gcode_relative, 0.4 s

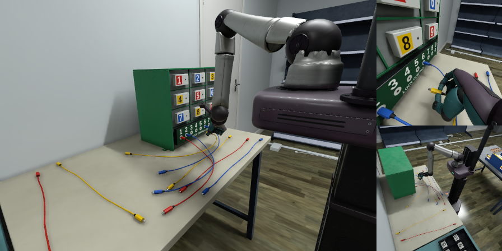R 496 -209 62, 52 -2 -86, 3 -100 4, 1, tips 19 35 106, 19 57 108, 7 45 63, -10 43 56, -22 42 51. Base. Camera -9 576 418, 61 -73 -31, -77 -63 -3

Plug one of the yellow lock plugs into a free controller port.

G91 G1 X42.3 Y-4.5 Z-5.2 A0.3 B0.0 C-1.8 S0.0
M100 (thumb) -0.8 -5.5 2.5
M100 (index) -1.3 4.0 1.7
